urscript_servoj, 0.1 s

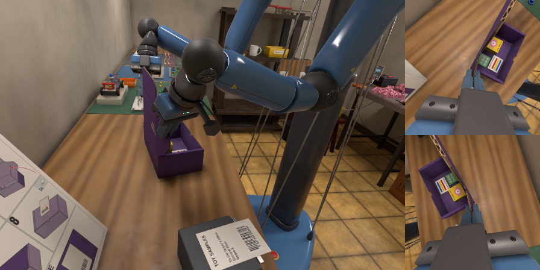R joints 14 13 102 32 -104 -66, 546 -211 171, 25 47 -85, 89 -46 2, 6. L joints -4 22 89 31 -100 -67, 585 63 170, 11 -52 -85, -98 -19 -2, 6. Torso joints 756. Base. Camera 773 532 441, -47 -74 -48, -86 50 7
servoj([0.2387, 0.2330, 1.7875, 0.5571, -1.8187, -1.1458]) # right
rq_move(240) # right
servoj([-0.0758, 0.3912, 1.5512, 0.5432, -1.7396, -1.1635]) # left
rq_move(238) # left
set_torso([0.756])
set_base([0.000, 0.000, 0.0000])

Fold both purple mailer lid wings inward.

servoj([0.2181, 0.1511, 1.8873, 0.5174, -1.7311, -0.9983]) # right
rq_move(255) # right
servoj([-0.0942, 0.3046, 1.6740, 0.5052, -1.6649, -1.0025]) # left
rq_move(255) # left
set_base([0.000, 0.000, 0.0002])
